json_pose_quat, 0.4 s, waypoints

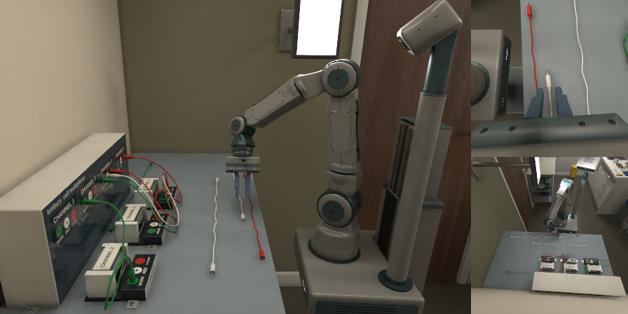R 362 -36 73, -3 48 -88, 100 9 1, 20. Base. Camera 344 945 530, 4 -95 -32, -100 -5 2
{"arm": {"position": [0.362, -0.036, 0.073], "rotation": [0.178, -0.654, -0.715, -0.171], "gripper": 0.020}, "base": [0.000, 0.000, 0.000]}

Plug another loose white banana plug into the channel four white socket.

{"arm": {"position": [0.360, -0.013, 0.023], "rotation": [0.178, -0.639, -0.730, -0.164]}}
